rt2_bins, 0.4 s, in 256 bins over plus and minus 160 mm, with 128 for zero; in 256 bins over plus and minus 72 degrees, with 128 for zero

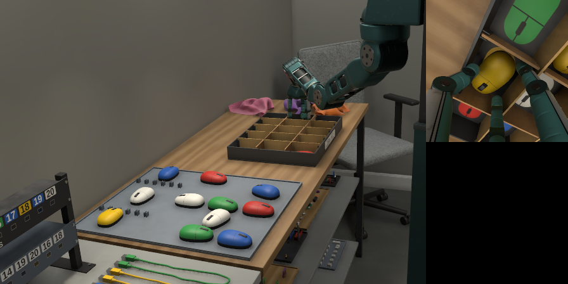R 602 -332 52, 4 -8 -100, -32 94 -9, 65, tips 0 -38 160, 36 21 164, -37 21 164. Base. Camera -640 1422 701, 67 -67 -32, -72 -69 -7

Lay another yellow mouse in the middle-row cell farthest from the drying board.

0 128 128 152 128 128 128 142 128 127 128 128 128 128 128 128 128 128 128 128
